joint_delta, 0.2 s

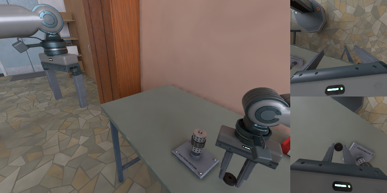R joints 106 29 -94 120 -77 86 -81, 483 -80 917, 0 0 -100, 15 99 0, 34. L joints 3 120 15 111 124 -94 26, 406 488 1094, 0 0 -100, 0 100 0, 128. Torso joints 574. Camera 136 42 1330, 80 40 -45, 44 -90 0

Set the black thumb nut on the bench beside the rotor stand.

R476499472514459473639466 L501500500501500500500500
